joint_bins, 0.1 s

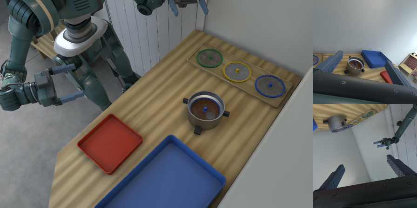R joints -28 22 54 128 -58 83 -54, 286 -314 268, 58 81 -7, -81 58 10, 110. L joints 14 19 1 128 -118 61 -11, 489 132 317, 70 -71 -11, -68 -71 18, 110. Torso joints 449. Base. Camera 825 -607 879, -34 46 -82, 85 52 -6

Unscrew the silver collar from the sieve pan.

128 128 128 128 128 128 128 255 128 128 128 128 128 128 128 255 128 131 120 132
